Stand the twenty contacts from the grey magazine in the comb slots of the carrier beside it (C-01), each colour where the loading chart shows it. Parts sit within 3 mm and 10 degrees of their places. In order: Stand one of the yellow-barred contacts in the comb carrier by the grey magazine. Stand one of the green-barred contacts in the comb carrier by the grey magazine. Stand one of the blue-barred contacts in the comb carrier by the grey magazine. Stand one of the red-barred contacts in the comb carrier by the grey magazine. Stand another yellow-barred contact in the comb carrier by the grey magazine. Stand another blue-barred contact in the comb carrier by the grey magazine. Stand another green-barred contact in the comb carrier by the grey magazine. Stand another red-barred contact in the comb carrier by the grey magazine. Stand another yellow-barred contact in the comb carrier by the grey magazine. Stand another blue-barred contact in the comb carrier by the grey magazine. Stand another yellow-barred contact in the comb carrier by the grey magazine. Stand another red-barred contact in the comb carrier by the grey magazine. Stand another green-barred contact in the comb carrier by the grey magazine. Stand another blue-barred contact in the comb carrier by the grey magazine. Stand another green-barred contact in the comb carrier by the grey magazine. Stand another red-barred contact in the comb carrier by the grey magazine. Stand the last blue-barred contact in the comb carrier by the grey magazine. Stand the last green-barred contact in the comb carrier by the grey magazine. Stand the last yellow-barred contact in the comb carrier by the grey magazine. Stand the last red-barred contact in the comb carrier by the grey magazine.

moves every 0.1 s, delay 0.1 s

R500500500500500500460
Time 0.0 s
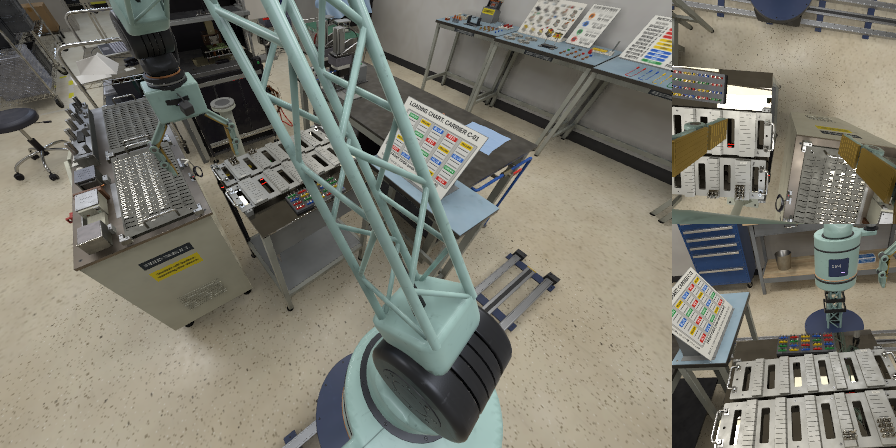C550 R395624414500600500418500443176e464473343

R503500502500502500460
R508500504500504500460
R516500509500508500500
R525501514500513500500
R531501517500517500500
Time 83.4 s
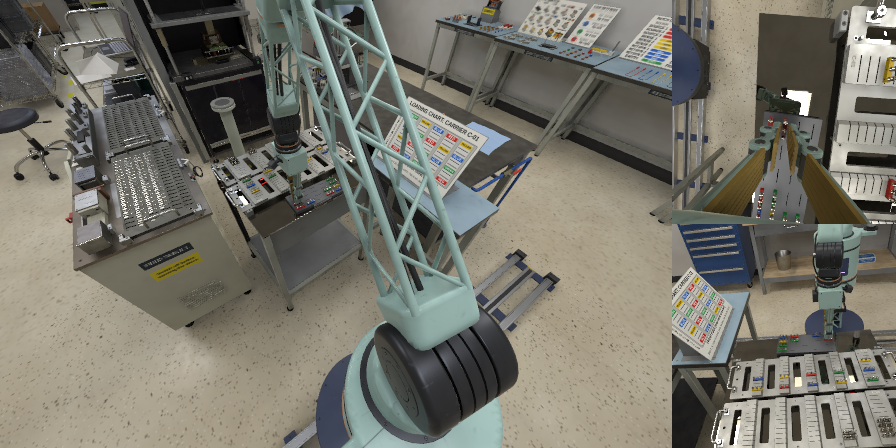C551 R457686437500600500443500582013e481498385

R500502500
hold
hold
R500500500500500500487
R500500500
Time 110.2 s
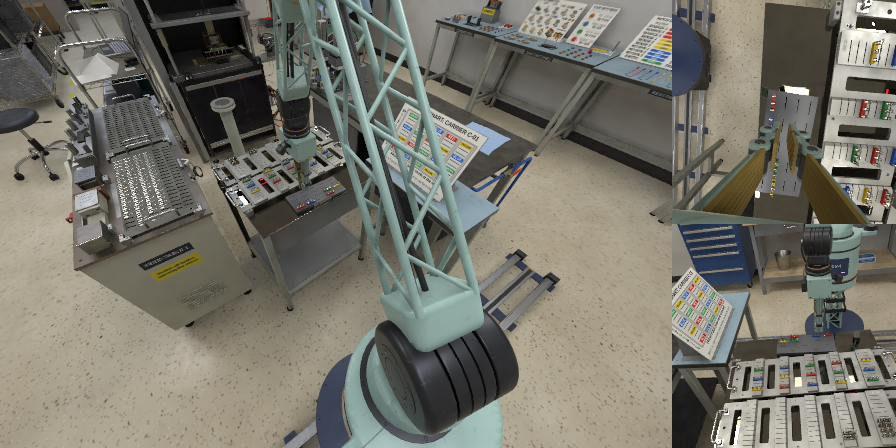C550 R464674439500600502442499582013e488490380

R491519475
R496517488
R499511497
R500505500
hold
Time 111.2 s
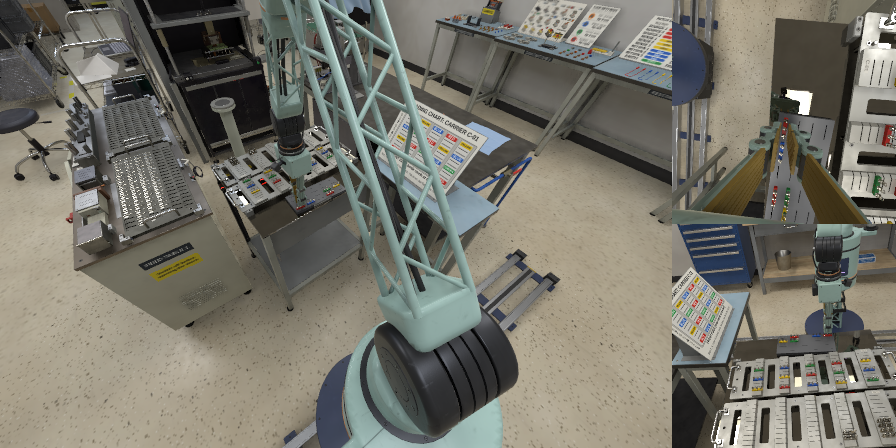C550 R461685432500600500443500582013e483495383

R500506499
hold
hold
hold
R500500501500500500487
hold
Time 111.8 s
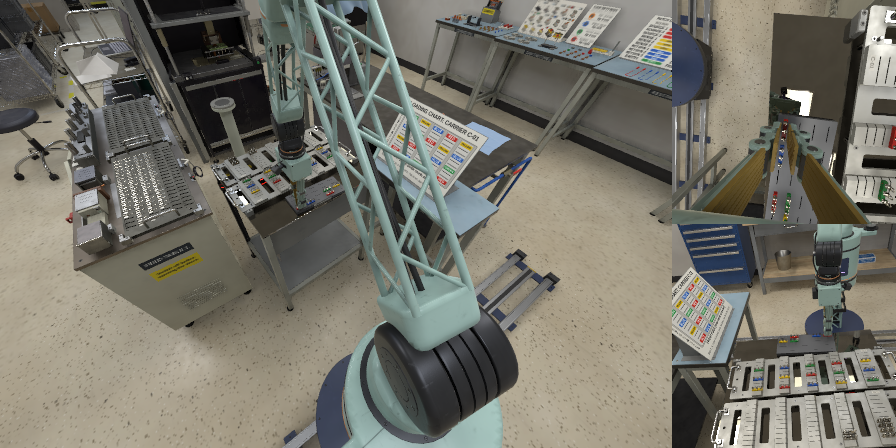C550 R461686432500600500444500583013e483496384

R500500500
hold
hold
hold
R500499500
R500496500
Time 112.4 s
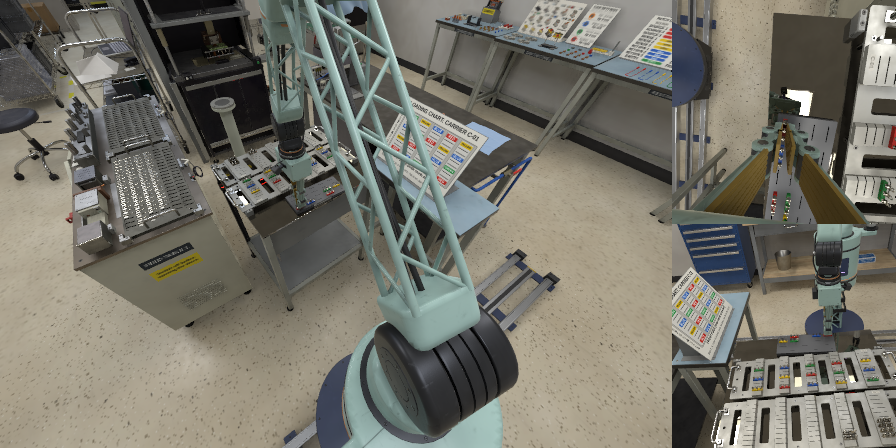C550 R461686432500600500444500583007e483496384

R500489500
R500479500
R494472501499499500500
R482468504
R469474507499498500500
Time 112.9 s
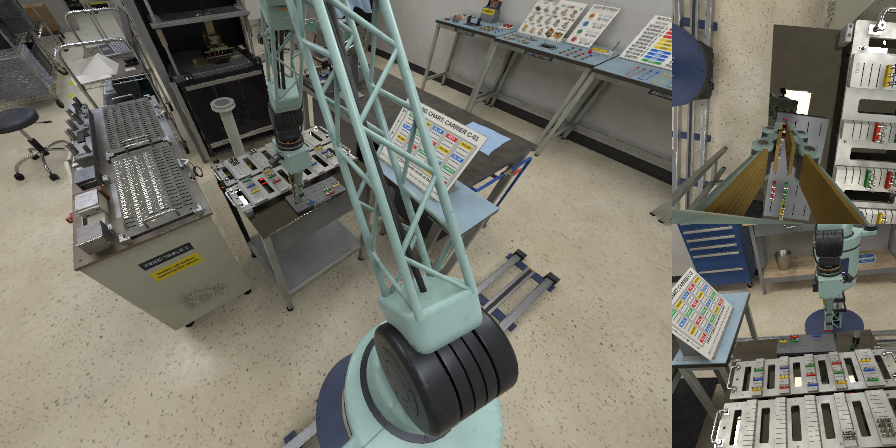C550 R458674433500600500443499582007e484489378

R459486509
R454496510500498500500
R452500510500498500500
R453501510501498501500
R454503511501498502500
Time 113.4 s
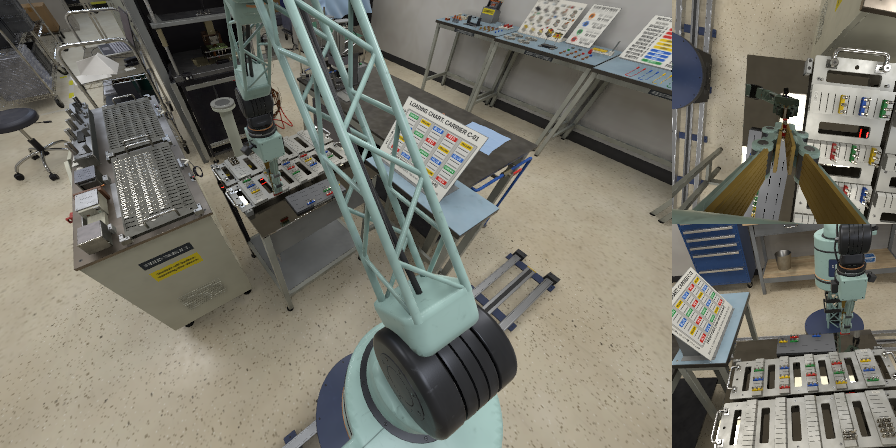C550 R434670438502600499440502580007e471494376

R458507510501498502500
R465514508
R476517505501499502500
R488515503
R496510501
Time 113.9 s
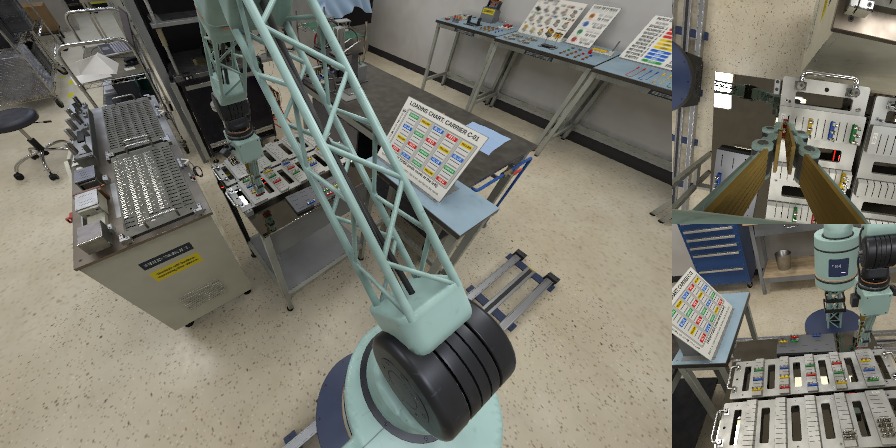C550 R418677442501600499438501579007e461503378

hold
hold
hold
hold
R500504500
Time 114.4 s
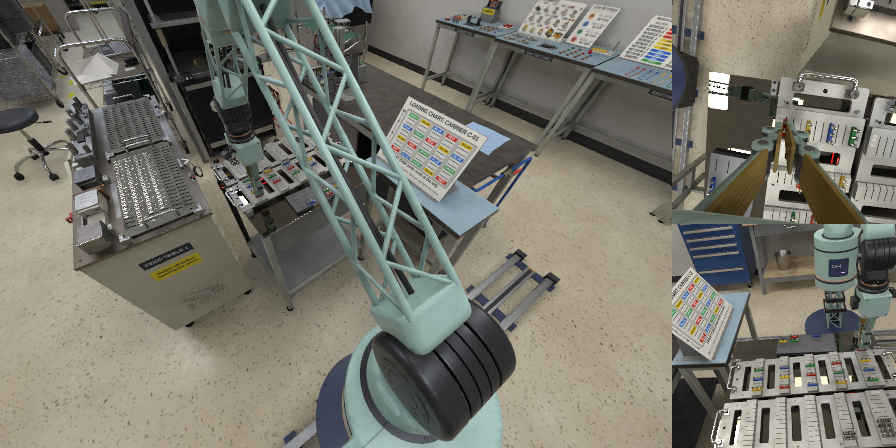C550 R418678442500600500438500579007e461503378

R500507501
R500506502
R499502502
R498502502
R498502502
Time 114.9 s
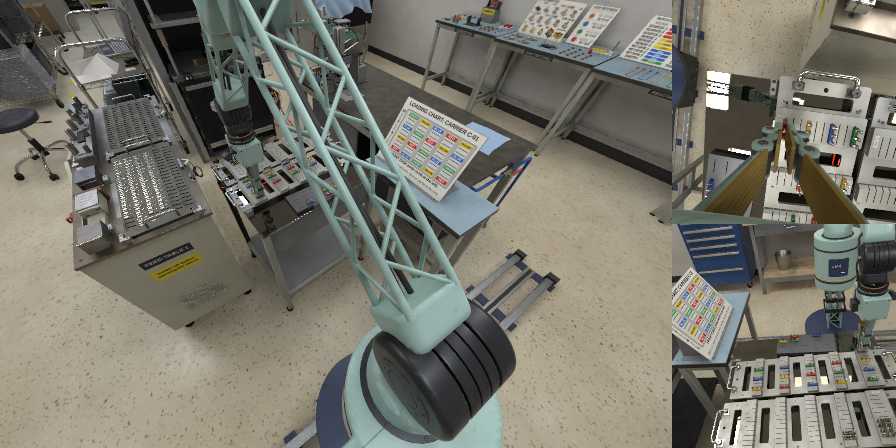C550 R418679442500600500438500579007e461505379

R499503501
R500503500
R500503500
R501503499
R500502499
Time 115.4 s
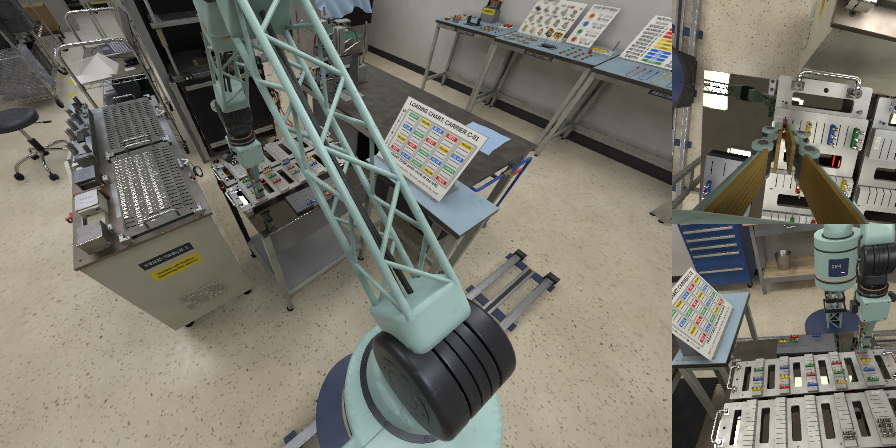C550 R418681442500600500438500579007e460506380

hold
R500500500
hold
R501500500500500500514
R500500500500500500506
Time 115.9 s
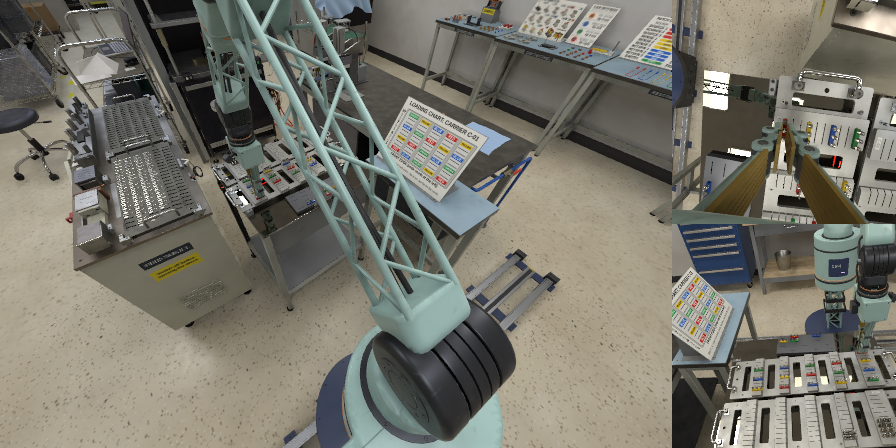C550 R418681442500600500438500579007e460506380

hold
hold
R500499500
R501492500
R504485500
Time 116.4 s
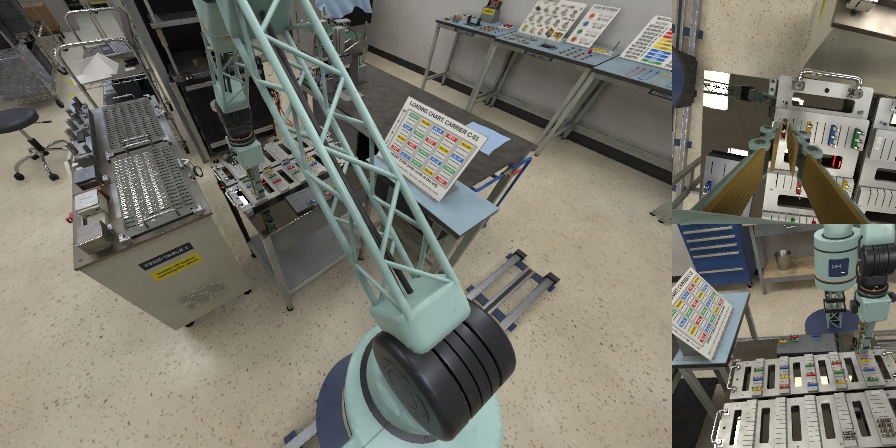C551 R418680442500600500438500579013e461505379

R519481499
R536483498500501500500
R549490497499502500500
R554496496499502500500
R556500497499502499500
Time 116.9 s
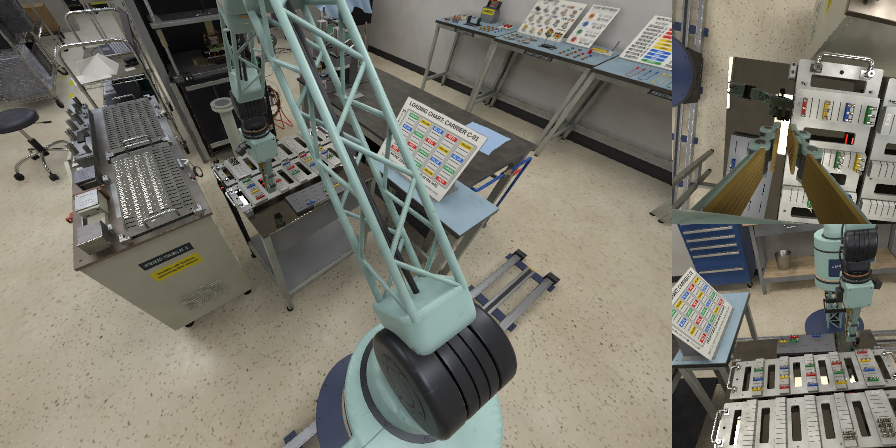C551 R437674441499600501440499580013e474495378

R556499497499502499500
R554501497499502498500
R553504497
R545511497500501498500
R536518498499502499500
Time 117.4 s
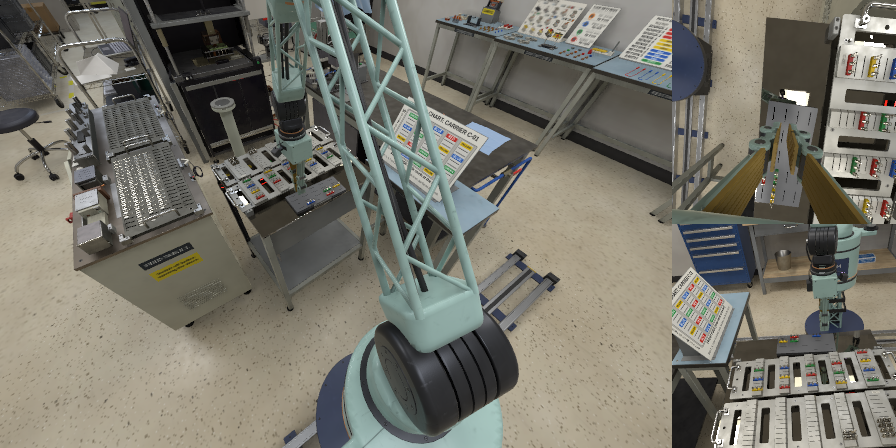C550 R466675439499600501442499582013e490490382

R520519499
R508515499
R501508500
hold
hold
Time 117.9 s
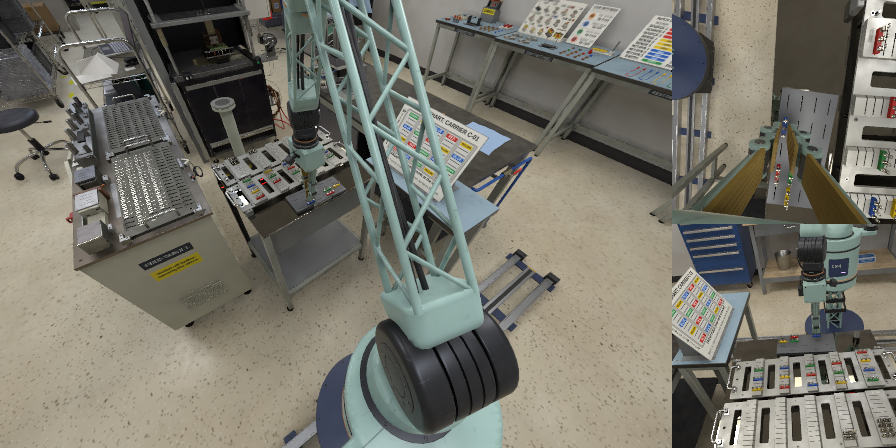C550 R472682439499600500443500582013e492494386

hold
R500508500
R500514500
R500513500
R500505500
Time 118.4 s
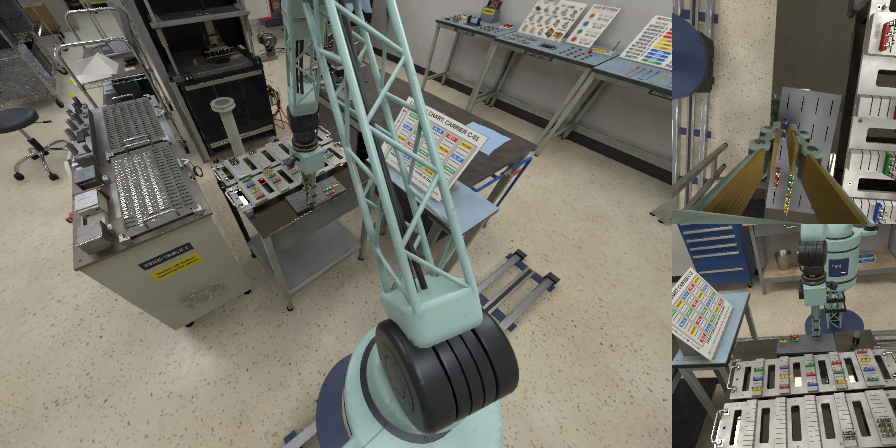C551 R472686439500600499443501582013e491497388

R500501500
hold
hold
R500500500501500500487
hold
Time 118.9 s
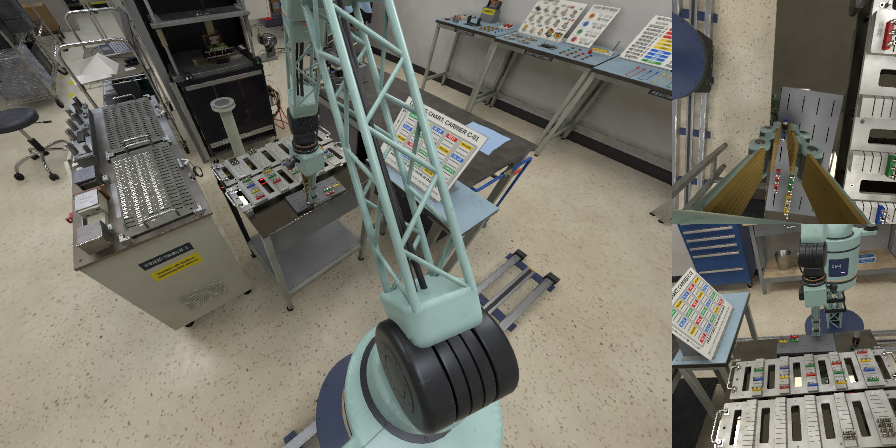C550 R471686439500600500443500582013e491497388

hold
hold
hold
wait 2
R500498500
R500493500
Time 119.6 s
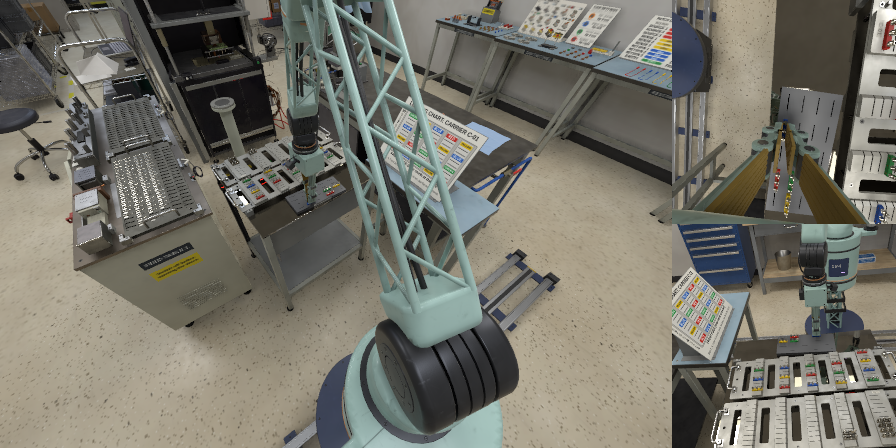C550 R471686439500600500443499582007e491497388

R500482500
R498473502
R487468508499499499500
R474471515499498499500
R463481521499498499500
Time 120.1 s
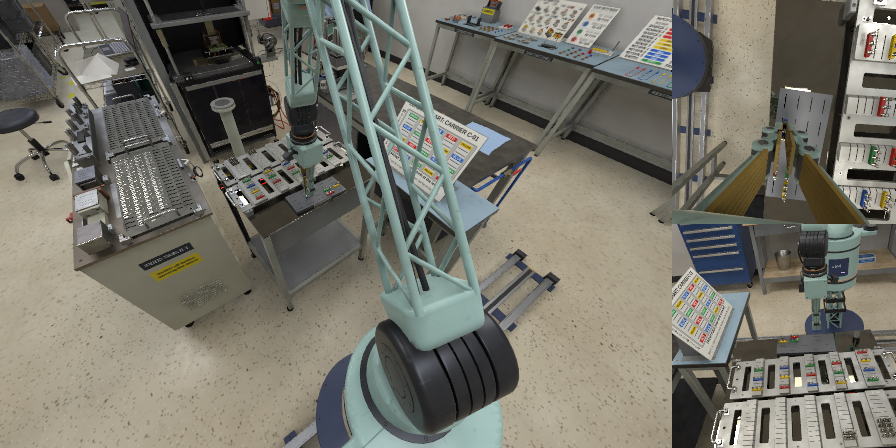C550 R468674441500600501442499582007e490490381

R457493525500498500500
R455501526500498501500
R456504526501498501500
R462510522501498502500
R469517518502498502500
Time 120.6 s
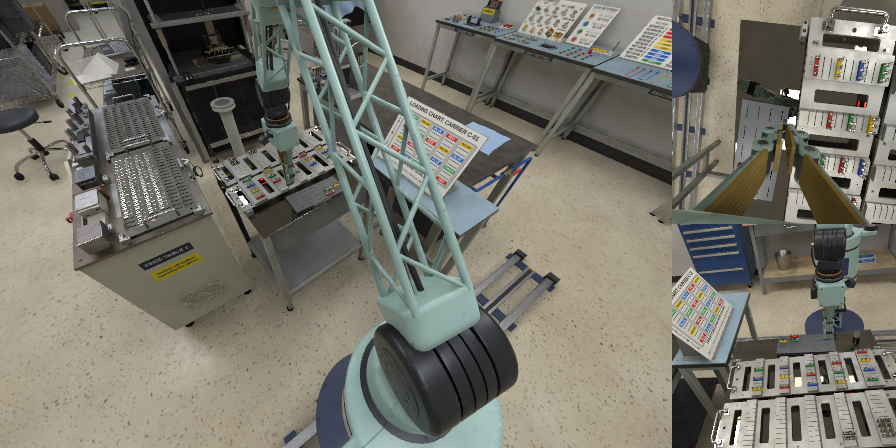C550 R445671454501600499439502580007e478500385

R482518511502498502500
R492514504
R498508501
R500503499
hold
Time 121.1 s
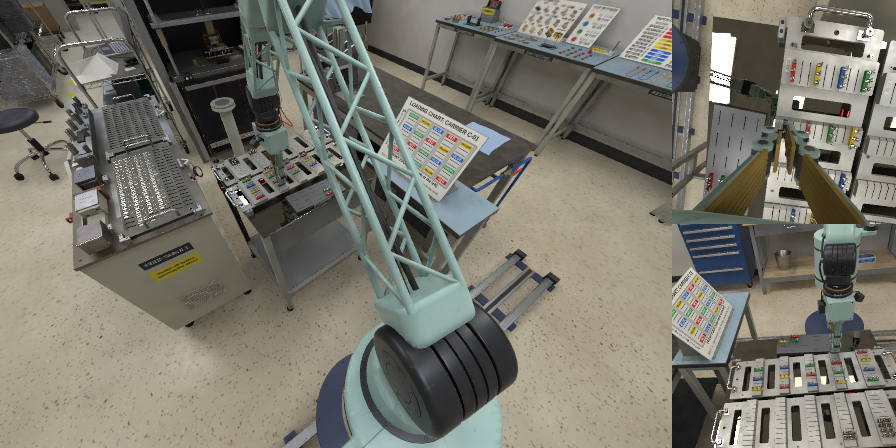C550 R439678458500600500438500578007e475505388

hold
R500504501
R500507501
R500506501
R499502501
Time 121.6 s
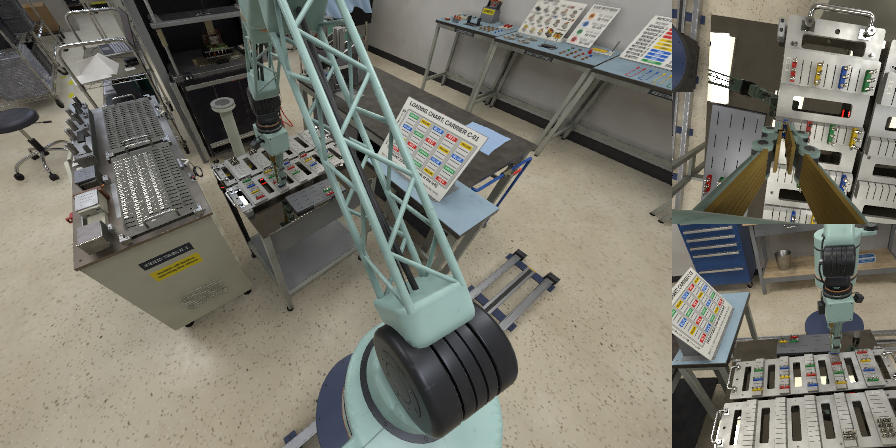C550 R439679458500600500438500578007e474506389

R498502502
R498502502
R499503501
R500503500
R500503500
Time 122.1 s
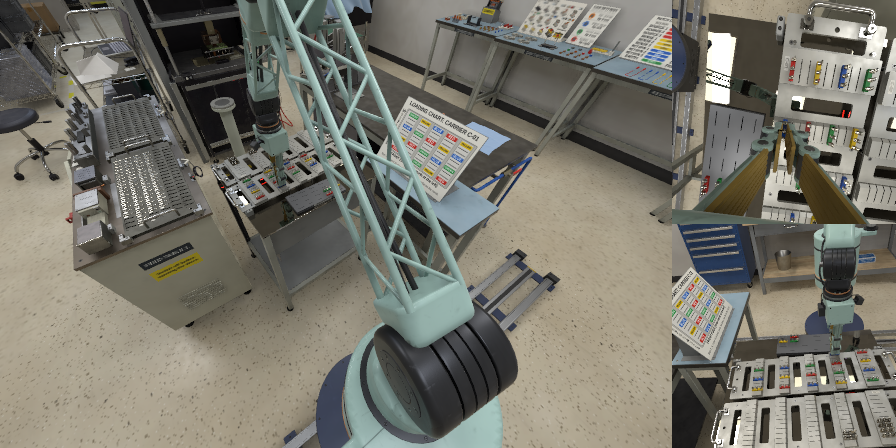C550 R438680459500600500438501578007e474507389

R501503499
hold
hold
hold
R500500500500500500515
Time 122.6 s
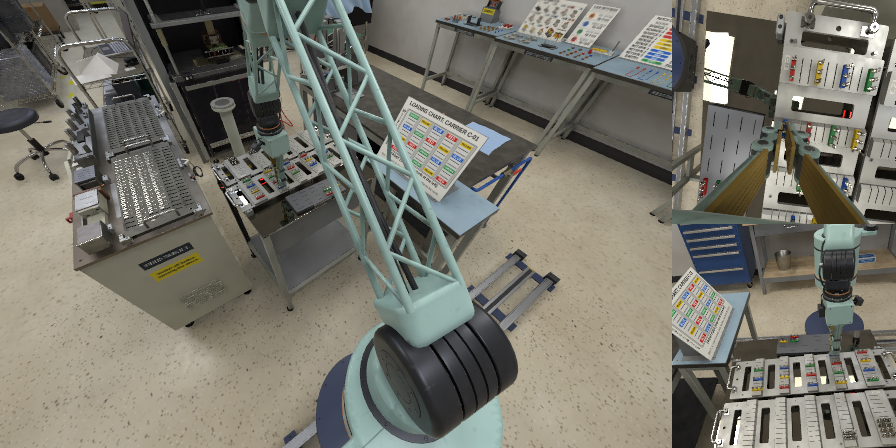C550 R438681459500600500438500578007e474508390

R500500500500500500506
hold
hold
R500499500
R500493500
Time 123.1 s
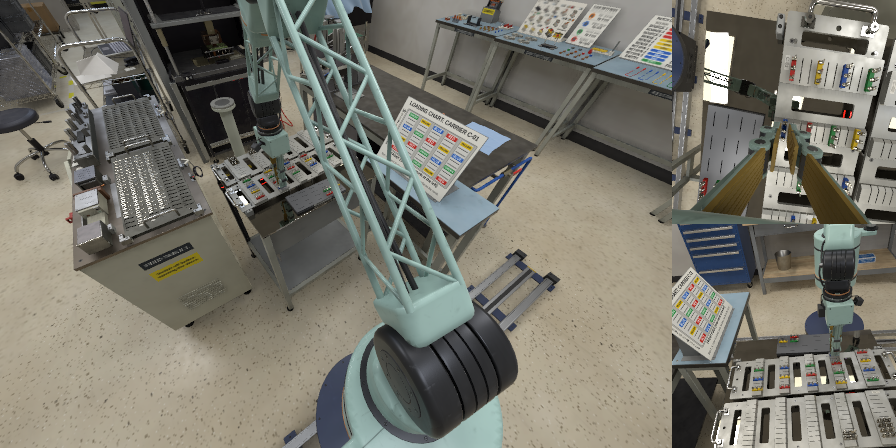C550 R439681459500600500438500578013e474508390

R503486500
R518482500500501500500
R534483500
R545488500499502500500
R549495500
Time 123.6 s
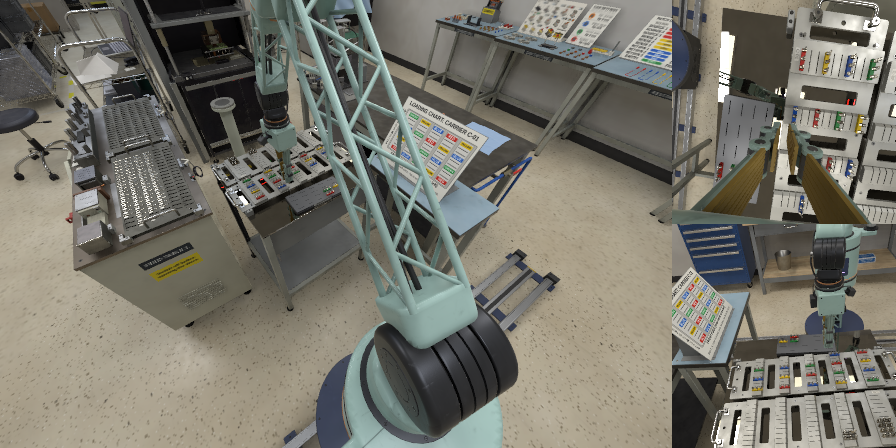C550 R451673459499600501439499579013e483500388

R552500500499502499500
R552500500499502499500
R551502500500502499500
R550505500500502499500
R542510499
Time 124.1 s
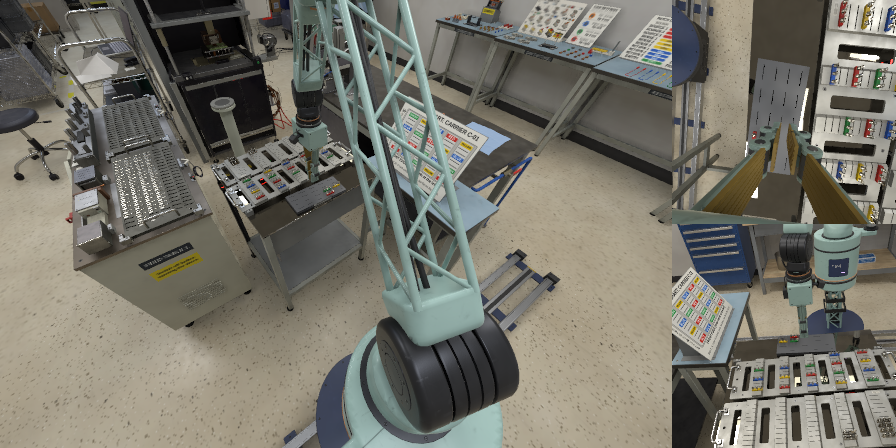C550 R479674459499600500442499582013e500495390

R532517500499501498500
R518518500499501498500
R507514500
R501507500
R500503500
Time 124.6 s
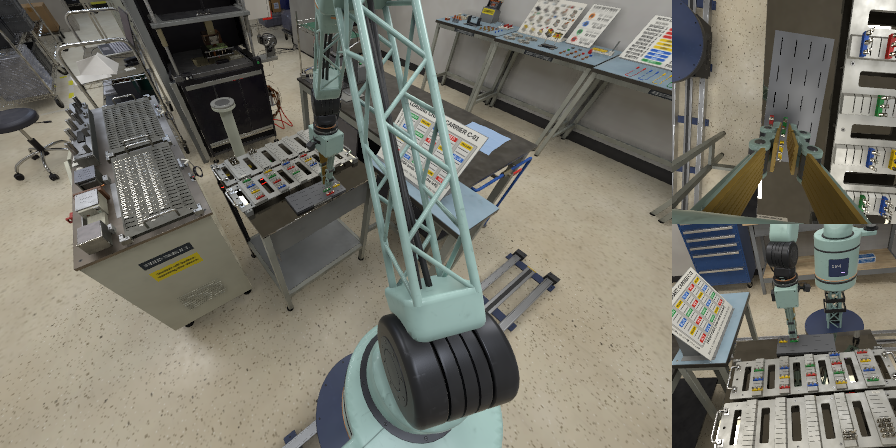C550 R488682459499600499443500582013e505499395

hold
hold
R499508500
R499514500
R500513500
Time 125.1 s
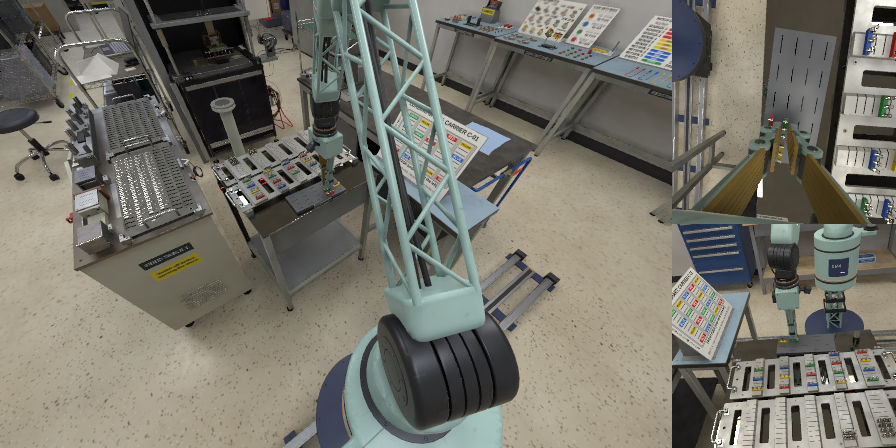C550 R488685459500600500443500582013e504502396

R500506500
R500502500
hold
hold
R500500500500500500487
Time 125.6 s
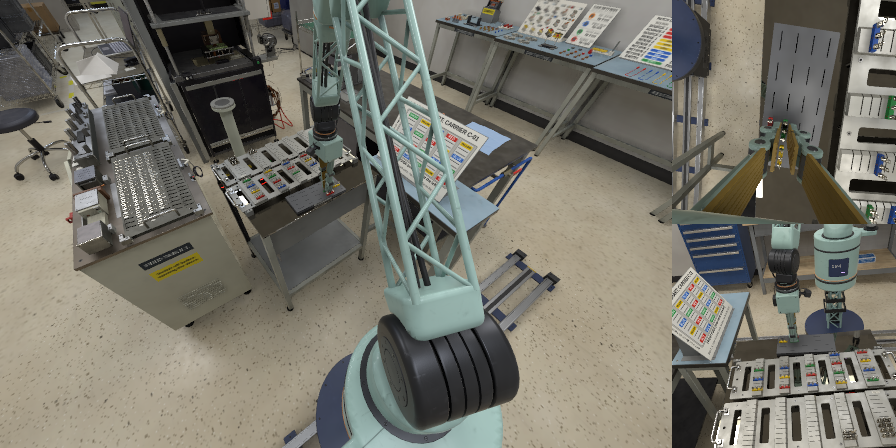C550 R488686459500600500443500582013e504503397

R500500500
hold
hold
hold
hold
R500499500
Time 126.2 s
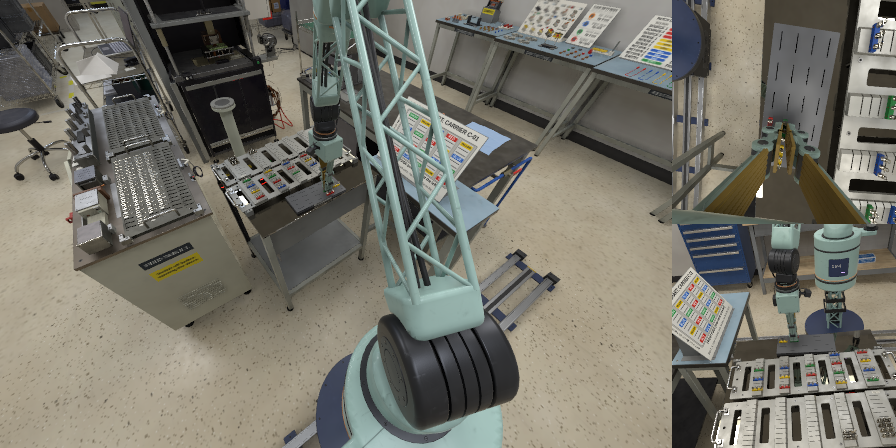C550 R488686459500600500443500582007e504503397

R500496500
R500489500
R500479500
R494471503
R484468508500499500500
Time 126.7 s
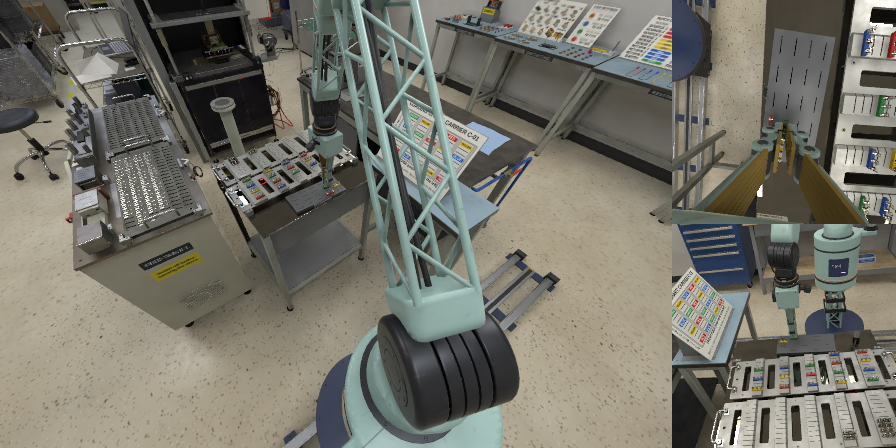C550 R487678459500600500443499582007e504497393

R472475514500498500500
R463485519499498500500
R459496521499498500500
R458502522500497500500
R462507519
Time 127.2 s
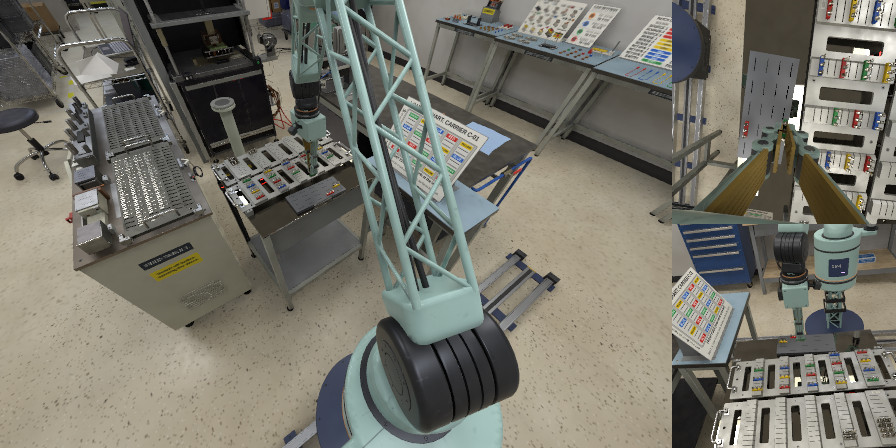C550 R468671469501600498440502580007e494501393

R468514516502498501500
R478518512
R489515506502499502500
R497510501
hold
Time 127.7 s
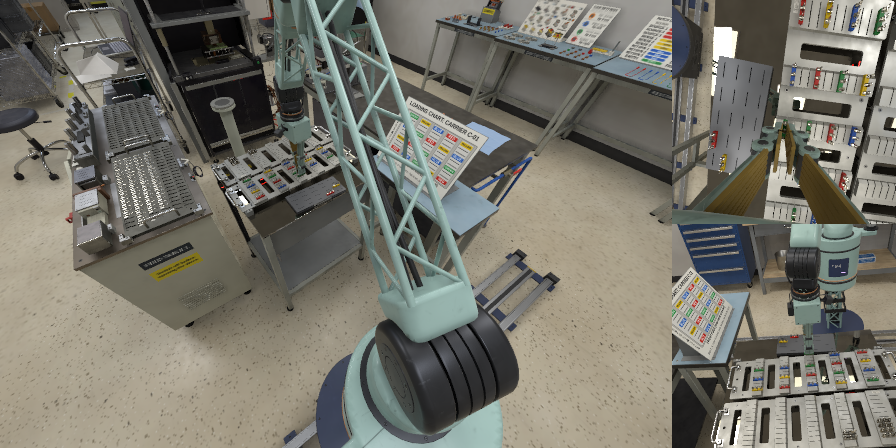C550 R458678474500600500438500578007e487509396

hold
hold
R500500501
hold
hold
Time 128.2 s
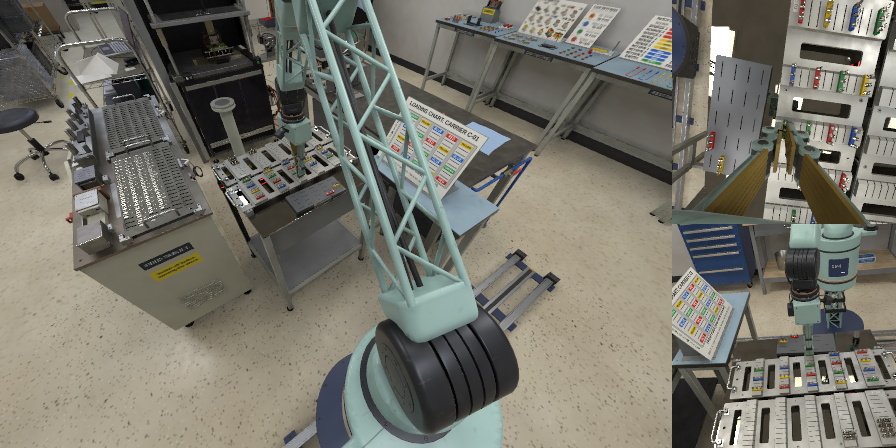C550 R458678474500600500438500579007e488509396

R500504500
R500507500
R499506501
R499502502
R498502502
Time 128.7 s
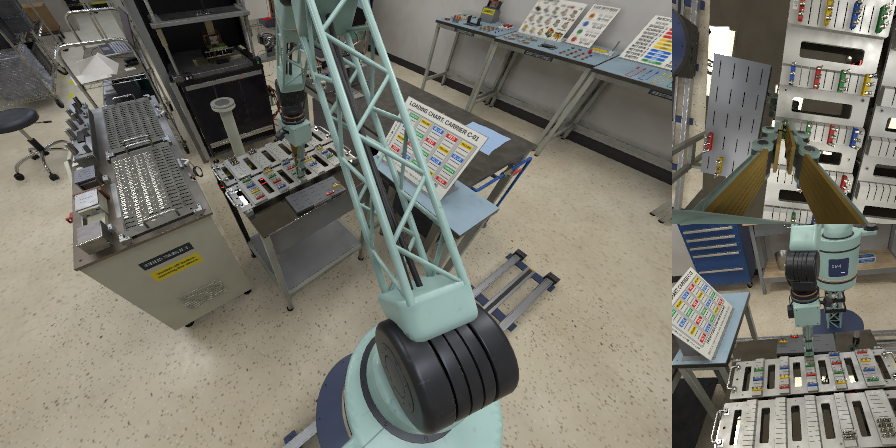C550 R458679474500600500438500579007e487510397

R498502502
R499502501
R500503500
R500504500
R501503500
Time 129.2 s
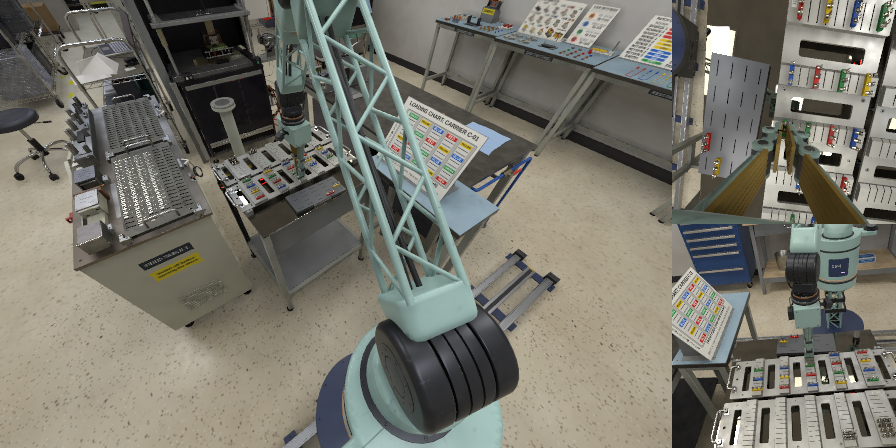C550 R458681474500600500438500578007e487511398

R501502500
R500501499
hold
hold
R500500500500500500515
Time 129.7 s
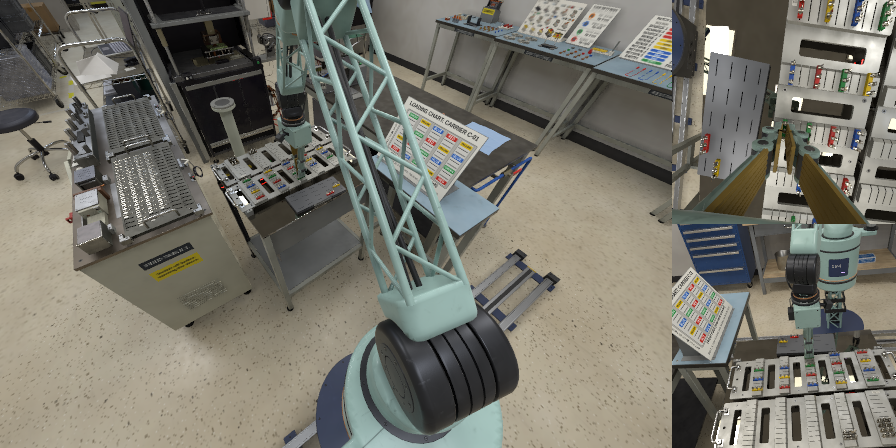C550 R458681474500600500438500579007e487511398

R500500500500500500506
hold
hold
R500499500
R501493500
R504485499
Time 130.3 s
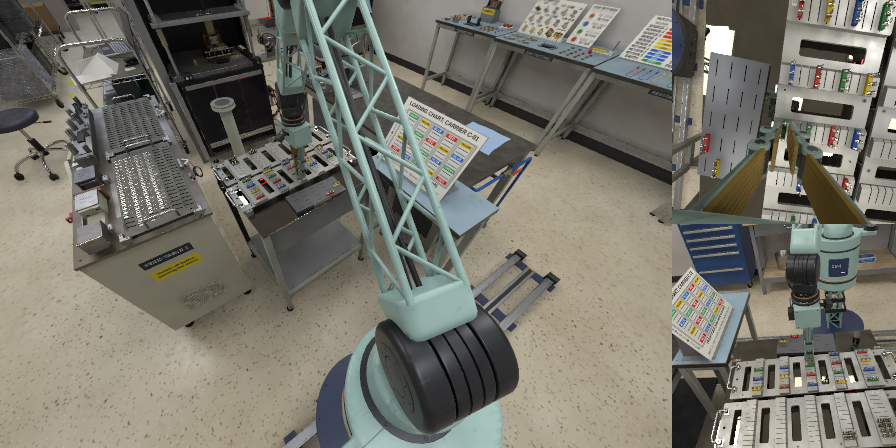C550 R458681474500600500438500579013e487510397

R519481496
R535483493500502500500
R547489491
R551496489499502500500
R553501489499502499500
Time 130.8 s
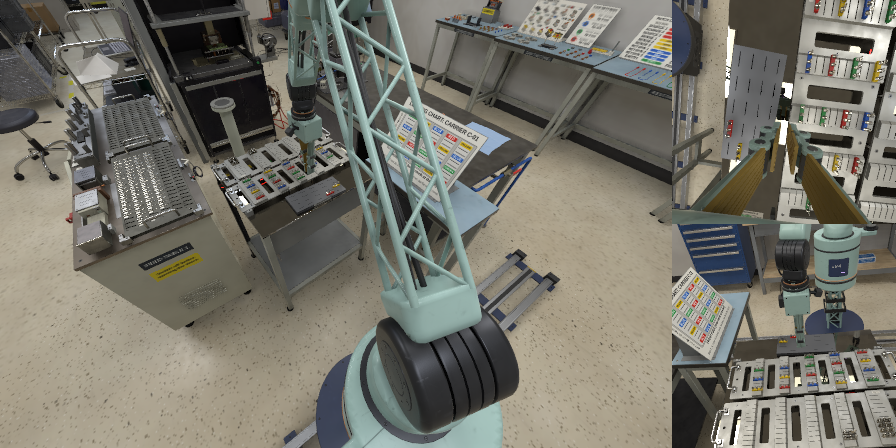C550 R474673471499600501440499580013e499500394

R552503489499503499500
R544510491
R534518493499502499500
R519519496
R508514499
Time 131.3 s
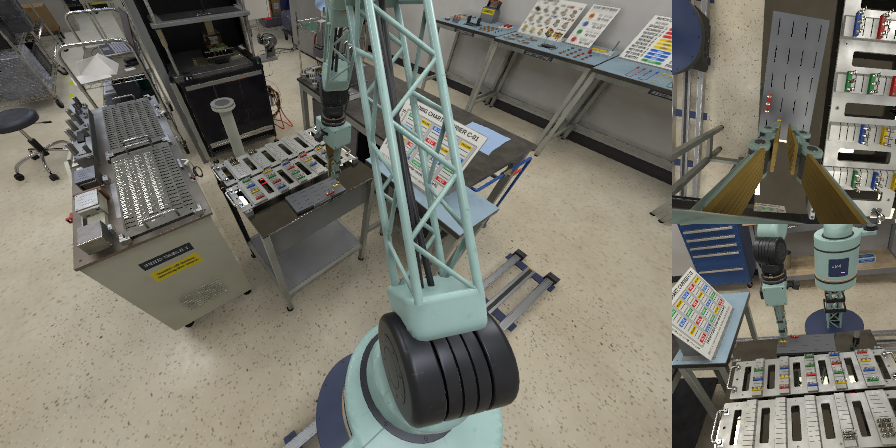C550 R498679466499600500443499582013e512500397

R501507500
R500503500
hold
hold
R500508500
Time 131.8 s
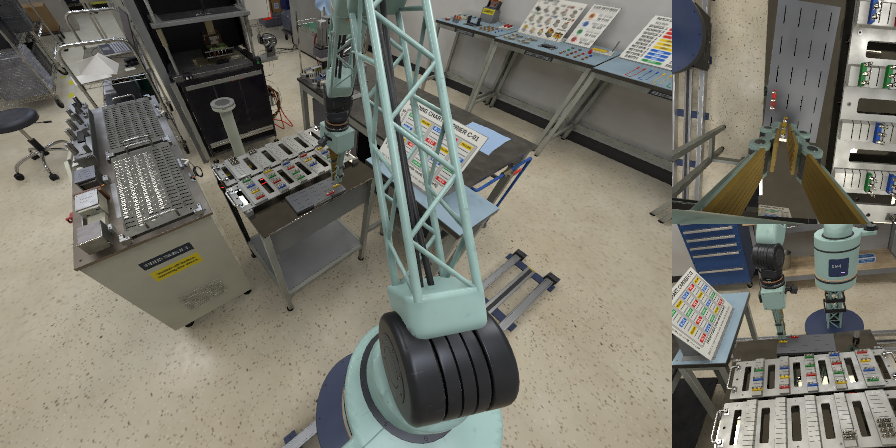C550 R498682466500600500443500582013e511501398

R500514500
R500513500
R500506500
hold
hold
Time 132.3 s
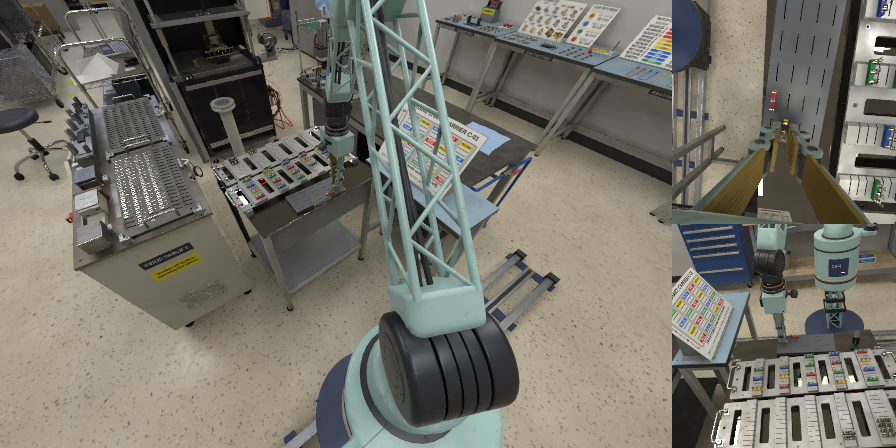C550 R499686466500600500443500582013e511505400

hold
R500500500500500500487
hold
hold
hold
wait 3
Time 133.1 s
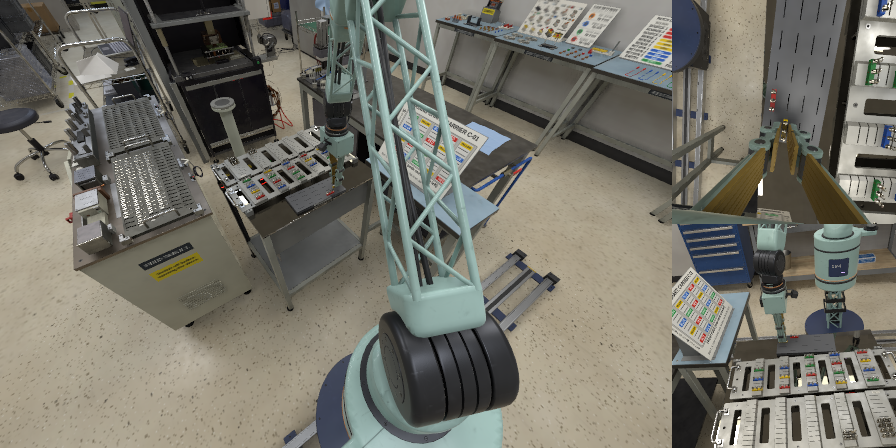C550 R499686466500600500443500582008e511505400

hold
R500498500
R500496500
R500489500
R500480500
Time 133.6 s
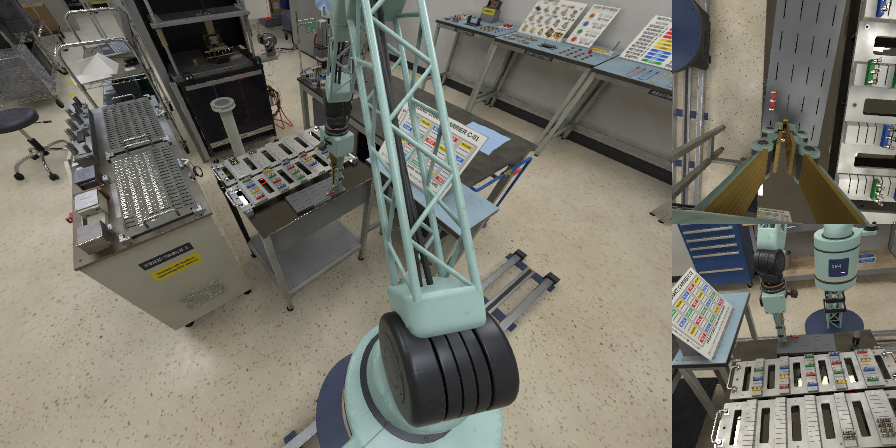C550 R499685466500600500443500582007e511503399

R496472504
R489469512499498500500
R481475521
R475485528499498499500
R472497533500498500500
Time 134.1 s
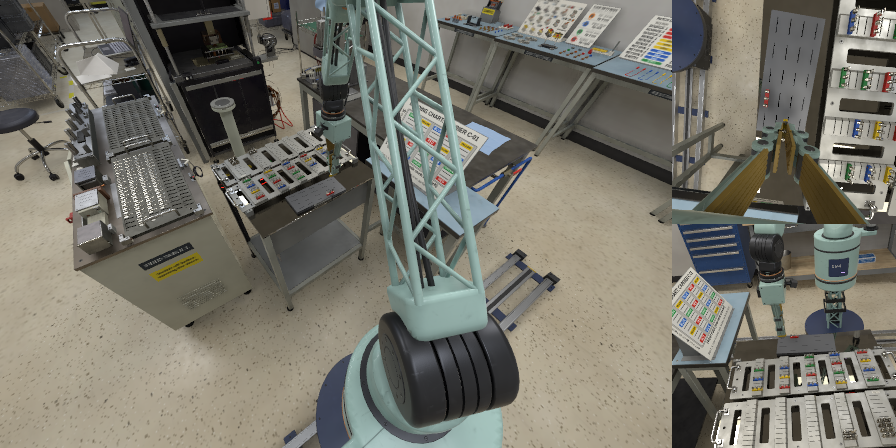C550 R493671472500600500442500581007e508500396

R471502534501498500500
R473508531501497501500
R478515526
R485518518502499501500
R492515508
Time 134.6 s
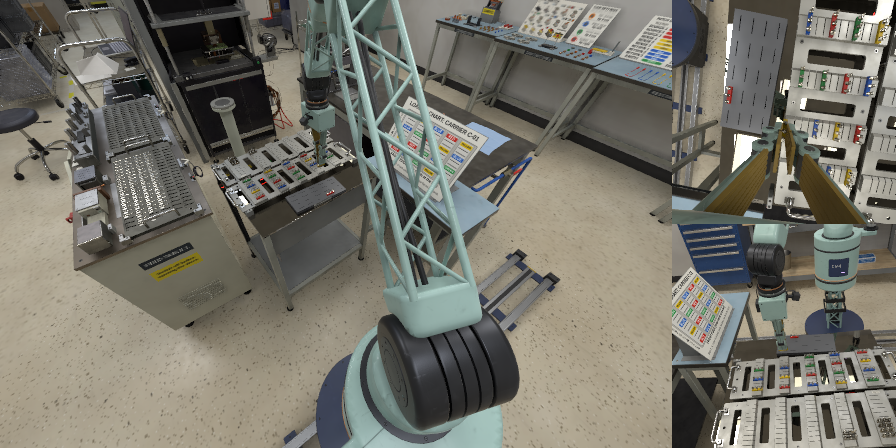C550 R479674488501600498439503579007e500514404

R498509503503499501500
hold
R500502500
hold
hold
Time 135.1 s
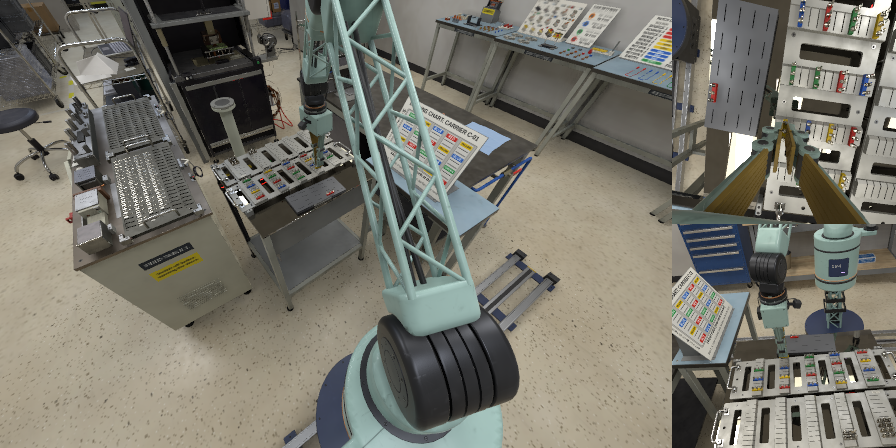C550 R478678489500600500438500578007e500514404

hold
R501504500
R501507500
R500506501
R499502502
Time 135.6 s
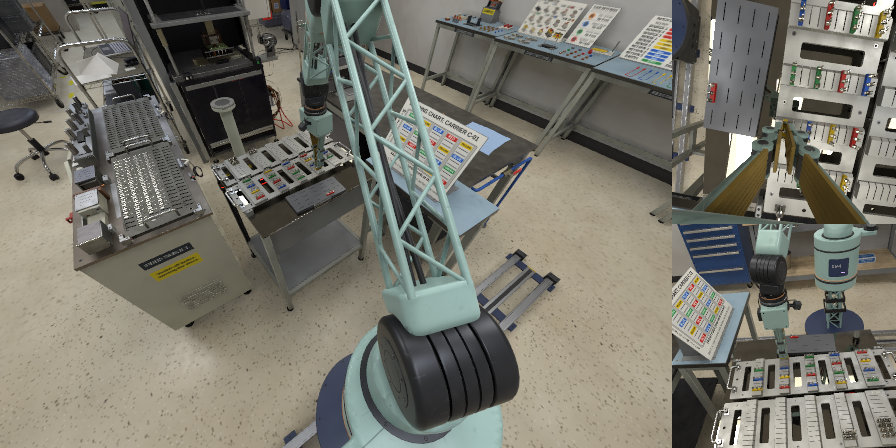C550 R478679489500600500438500578007e500516405

R498502502
R498502502
R499503501
R500503500
R500503500
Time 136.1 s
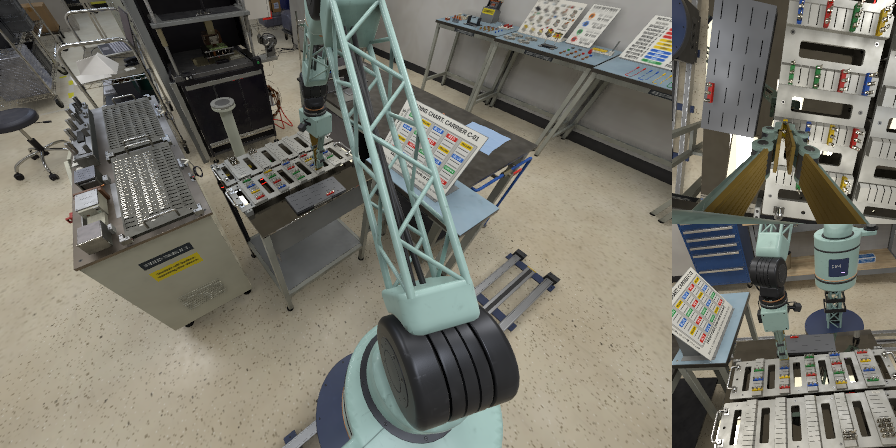C550 R478680490500600500438500578007e500517405

R501503500
hold
R500500500
hold
hold
R500500500500500500515
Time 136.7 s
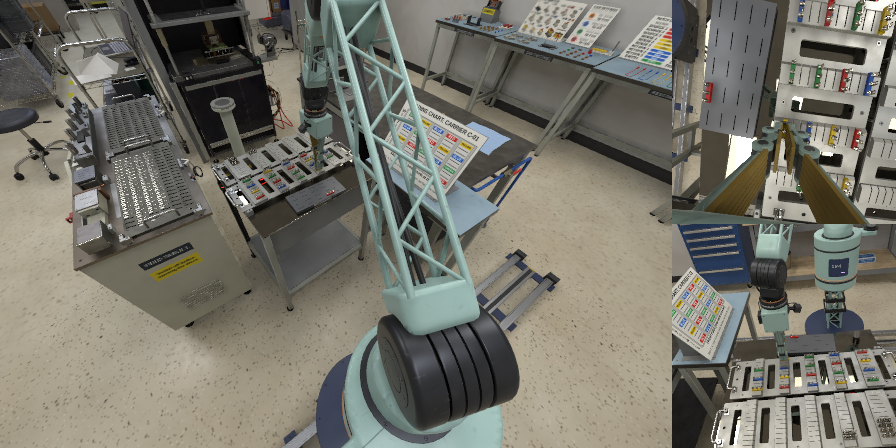C550 R478681490500600500438500578007e500517406

R500500500500500500506
hold
hold
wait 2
R500496500
R500489499
